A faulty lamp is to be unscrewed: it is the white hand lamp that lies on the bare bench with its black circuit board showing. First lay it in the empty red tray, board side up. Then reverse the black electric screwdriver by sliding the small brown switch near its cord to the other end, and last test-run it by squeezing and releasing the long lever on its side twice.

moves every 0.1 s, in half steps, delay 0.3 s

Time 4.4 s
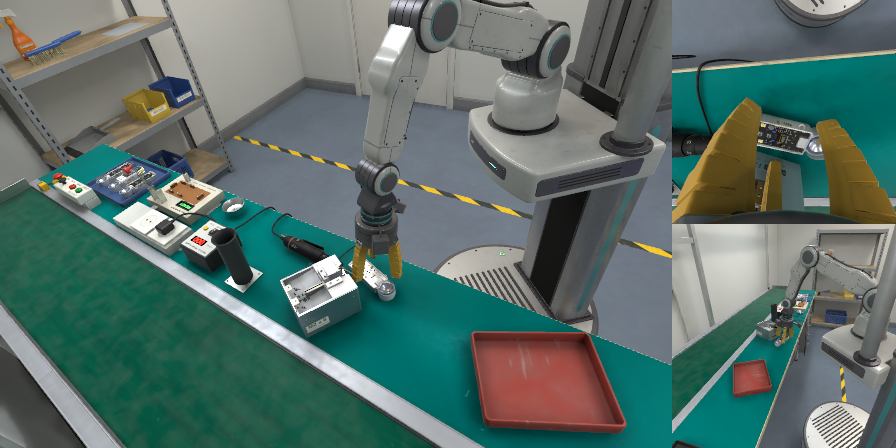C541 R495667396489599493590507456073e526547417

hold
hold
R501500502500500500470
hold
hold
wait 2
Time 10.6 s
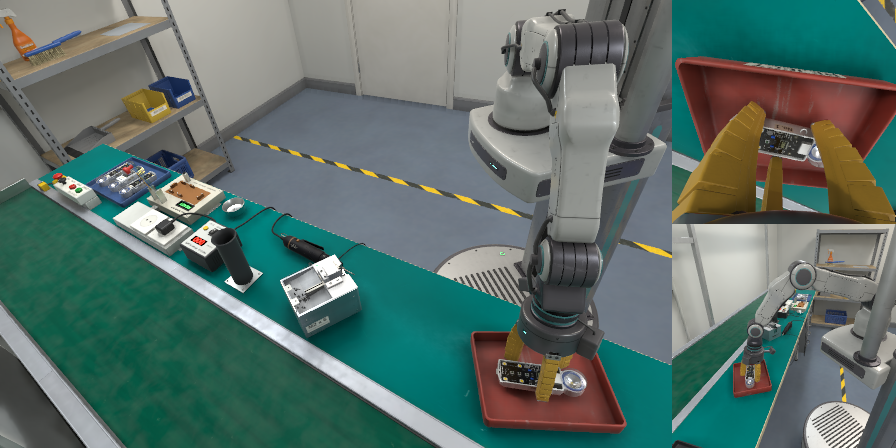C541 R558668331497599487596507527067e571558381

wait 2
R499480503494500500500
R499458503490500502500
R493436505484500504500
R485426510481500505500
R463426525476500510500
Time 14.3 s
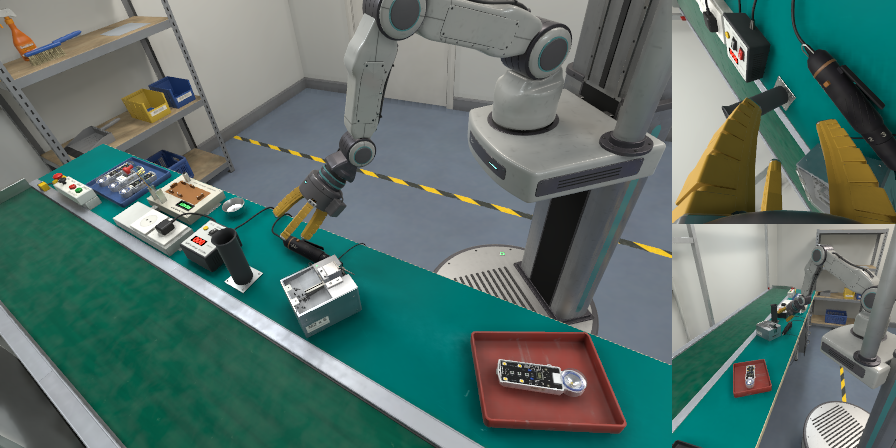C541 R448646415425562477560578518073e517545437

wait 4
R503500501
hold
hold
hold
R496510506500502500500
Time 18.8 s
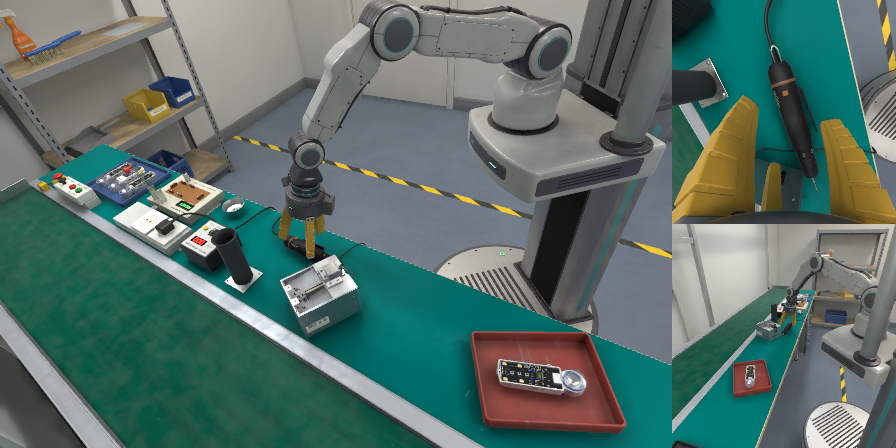C541 R455659417480598494564518574079e514555436

R499528503
R501514502
hold
hold
hold
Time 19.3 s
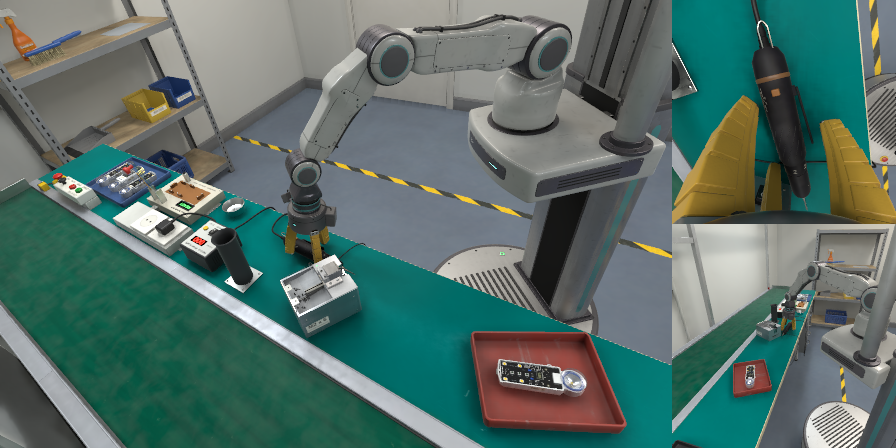C541 R457669417487599496561511579079e512564435

hold
R501500502500500500460
R501500502500500500460
R501500502500500500460
hold
R501498502500500500461
hold
R501500502
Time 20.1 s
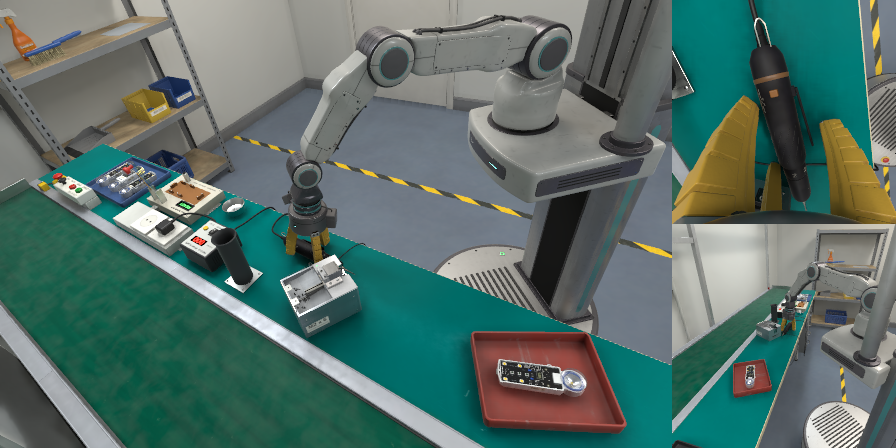C541 R457670417487599496561512579076e512565435

hold
hold
hold
hold
hold
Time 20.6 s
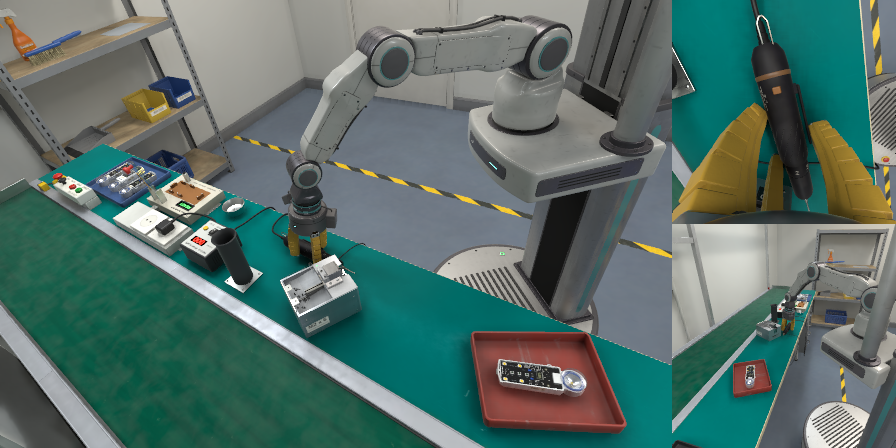C541 R457670416487599496561512579056e512565435

R500502504500500500514
hold
hold
hold
hold
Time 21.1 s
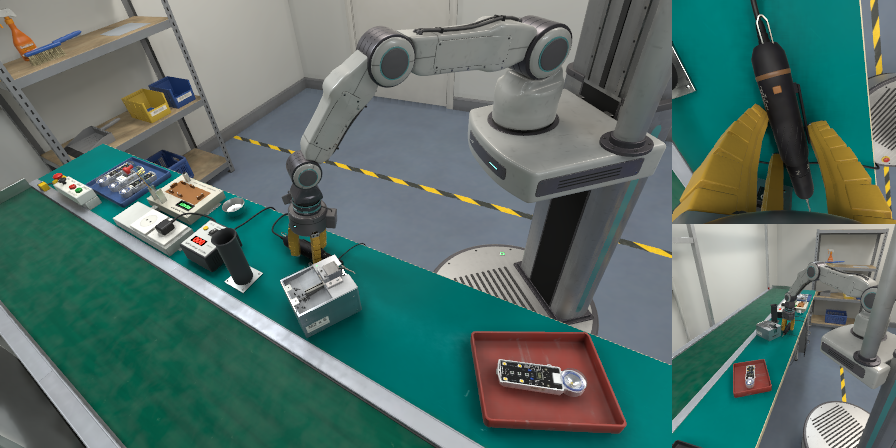C541 R457670416487599496561512578054e512564435

hold
R501498502
R501498502500500500470
hold
hold
hold
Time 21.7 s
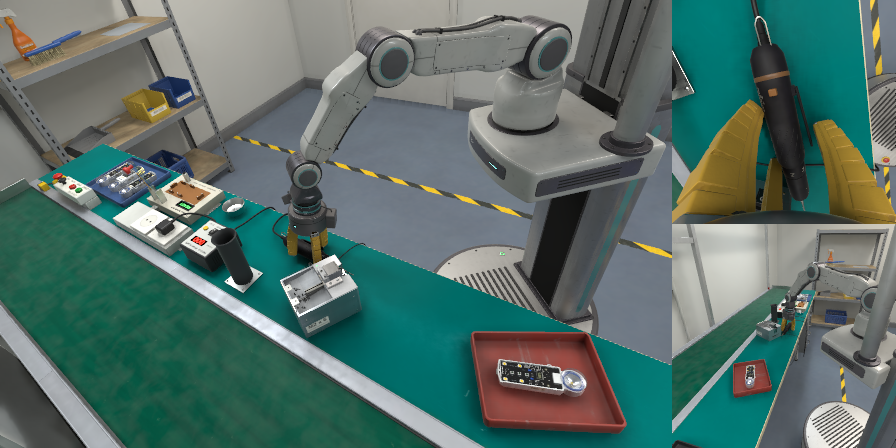C541 R457670417487599496561512579067e512565435

hold
hold
hold
hold
R501500504
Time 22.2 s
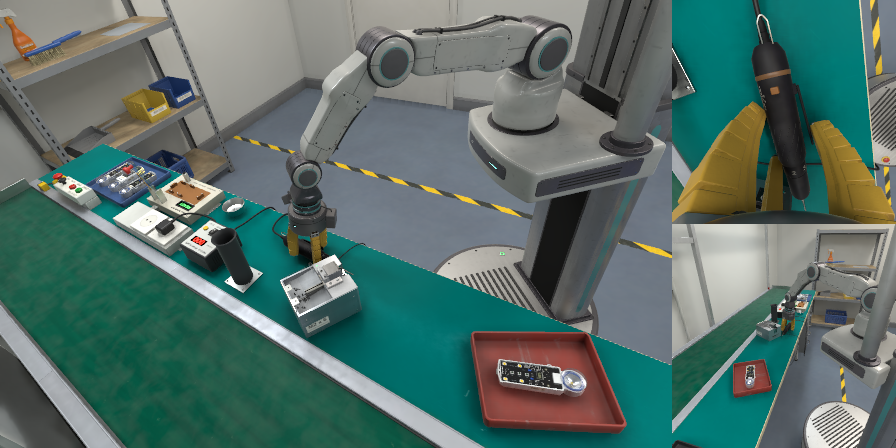C541 R457670417487599496561512578061e512565435

hold
hold
hold
R501502504500500500527
hold
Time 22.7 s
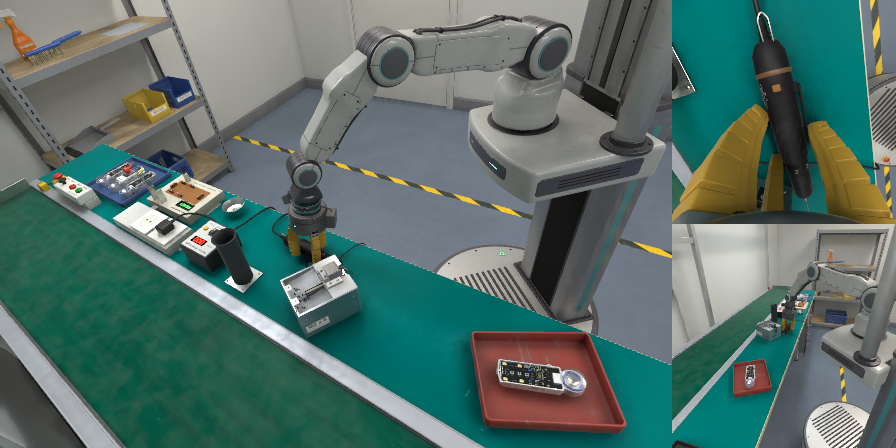C541 R457670417487599496561512578054e512564435

hold
hold
hold
hold
hold
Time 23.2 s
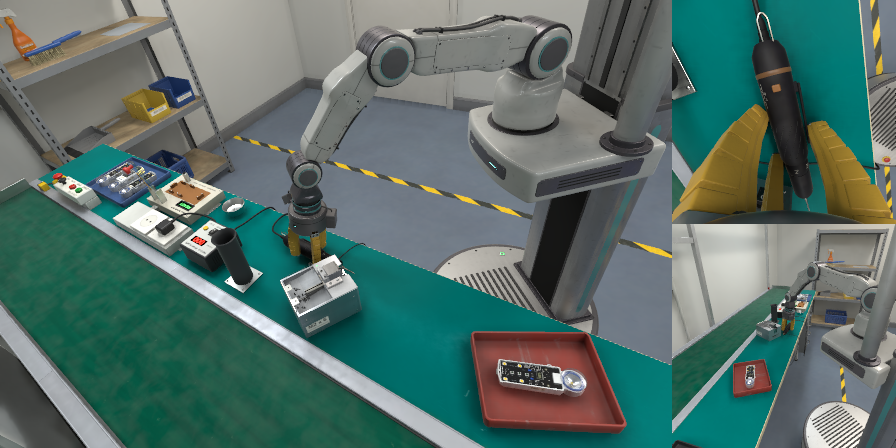C541 R457670417487599496561512578058e512564435

hold
hold
hold
R501480502499500503500
R503460503498500505500
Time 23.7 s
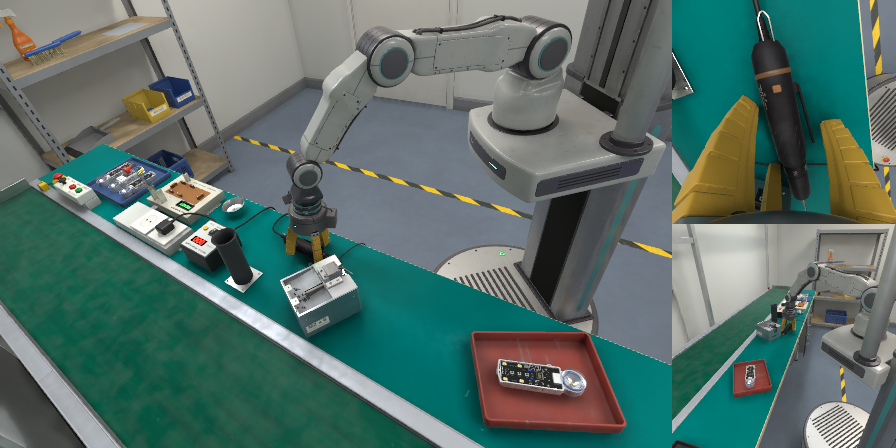C541 R457670417487599496561512578079e512565435

R508440503495500510500
R513432506495500515515
R517430506494500522500
R523436508491500527500
R525446509490500530500
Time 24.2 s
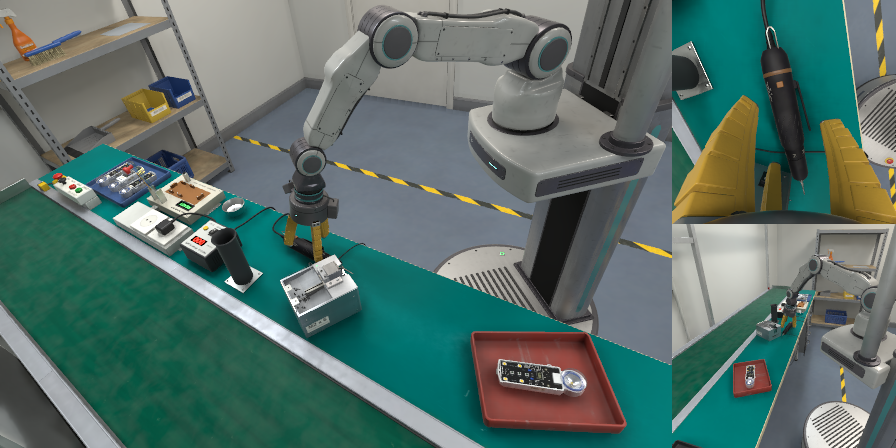C541 R458661417481598494560517578079e514556435

R525454509491500532500
R523458510491500532500
R523458510490500530500
R523460508490500530500
R523460508490500530500
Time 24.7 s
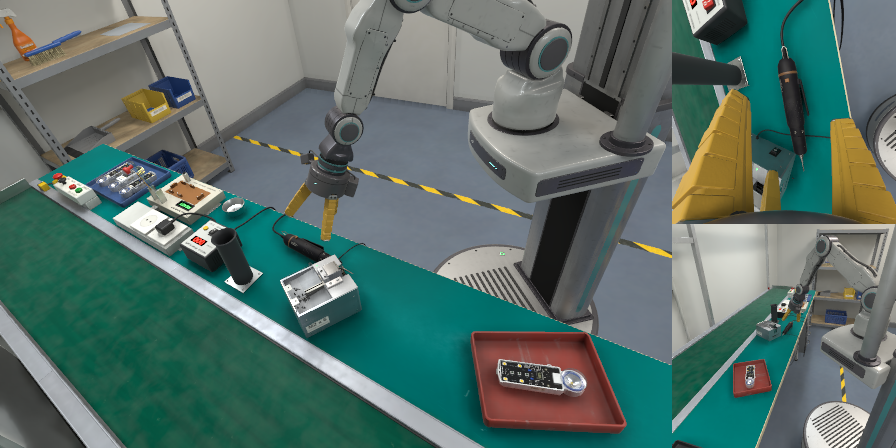C541 R464646419456589486553538576094e523536438

R523462508492500529500
R520466507491500525500
R513474506493500520500
R509482505495500515500
R506490504
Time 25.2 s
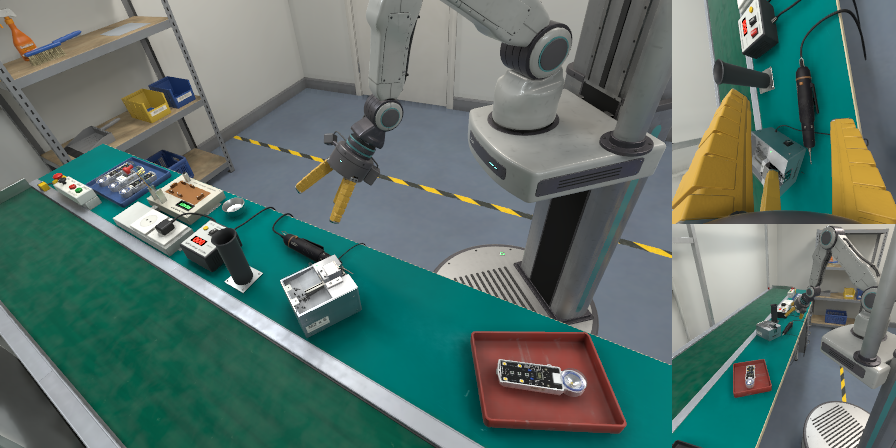C541 R471634421432570478538559571094e529527440

hold
hold
hold
R498500501
hold
hold
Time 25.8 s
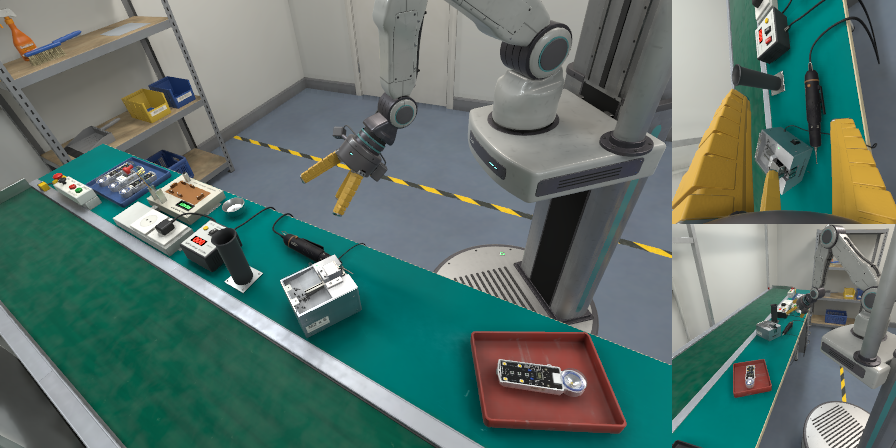C541 R472632422428565477534563570094e529527440

hold
hold
hold
hold
hold
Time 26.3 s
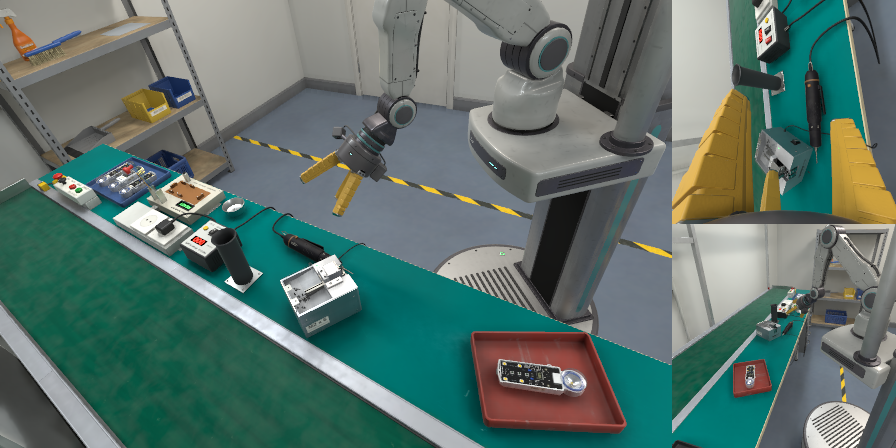C541 R472632422428565477534563570094e529527440

hold
hold
hold
hold
hold
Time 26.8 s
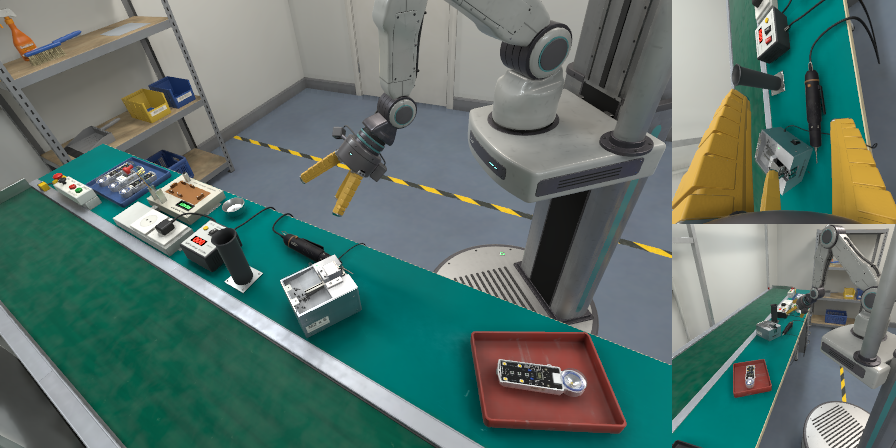C541 R472632422428565477534563570094e529527440

done
